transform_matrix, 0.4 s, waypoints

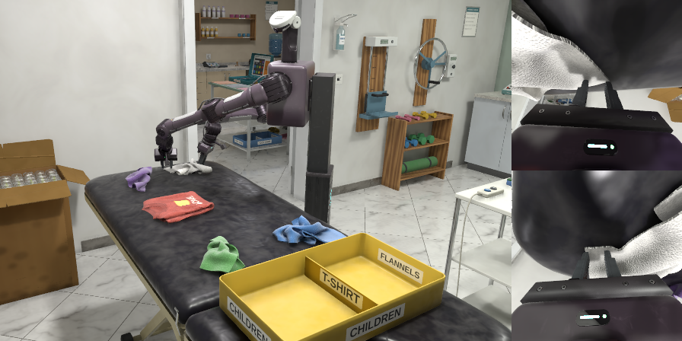R 526 -103 856, 35 -1 -94, 3 100 0, 28. L 679 -16 856, 23 -56 -80, 92 39 0, 30. Base. Camera -320 2077 1576, 23 -92 -31, -97 -25 2
right matrix: -0.938 0.034 0.346 0.526 0.033 0.999 -0.009 -0.103 -0.346 0.003 -0.938 0.856; gripper: 0.028
left matrix: -0.315 0.920 0.235 0.679 0.730 0.393 -0.559 -0.016 -0.606 -0.005 -0.795 0.856; gripper: 0.030
base: 0.000 0.000 0.000

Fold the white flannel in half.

right matrix: -0.938 0.033 0.345 0.525 0.032 0.999 -0.008 -0.104 -0.345 0.003 -0.938 0.852
left matrix: -0.314 0.920 0.234 0.679 0.731 0.391 -0.558 -0.016 -0.605 -0.005 -0.796 0.855
